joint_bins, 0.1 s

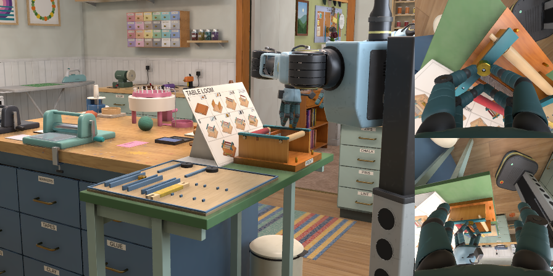R joints -58 135 42 74 -32 77 -9, 522 -262 188, -14 46 -88, -95 -30 0, 112, tips 19 -66 131, 19 66 131, -19 66 131, -19 -66 131. L joints 91 -5 -93 55 -92 90 -142, 530 -48 129, 4 8 -100, -93 37 -1, 17, tips 19 16 130, 19 -17 131, -19 -5 127, -19 5 127. Torso joints 732. Base. Camera -1029 1111 435, 87 -46 -18, -46 -89 0

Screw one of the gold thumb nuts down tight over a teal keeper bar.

128 128 128 128 128 128 128 255 128 128 128 128 128 128 128 128 128 128 128 128 128 128 128 129 127 127 122 5 128 128 128 128 128 128 128 128 128 128 128 128 128 128 128 128
